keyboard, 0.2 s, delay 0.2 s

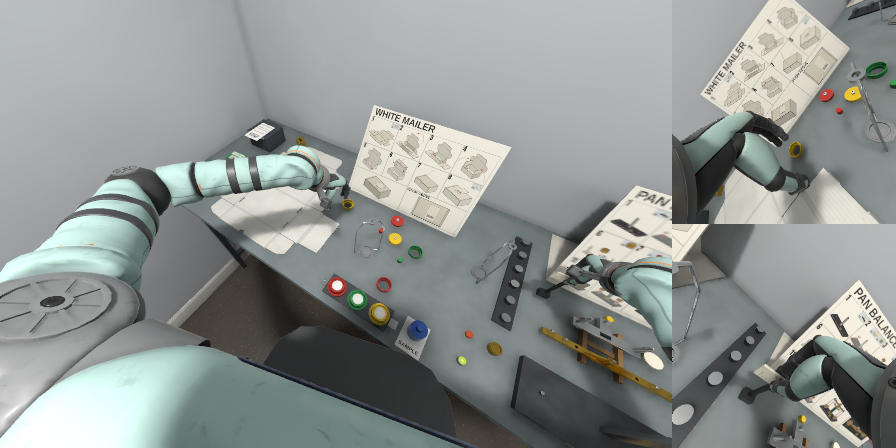R 547 528 207, 0 100 0, 64 0 77, 0, tips 12 31 105, 17 41 105, 4 44 105. L -6 499 434, 0 100 0, -69 0 -72, 53, tips 13 -6 104, 17 -72 105, 3 -72 105. Base. Head 17 52. Camera 656, -1 82 58, 100 2 0

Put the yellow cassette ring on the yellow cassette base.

R> f7
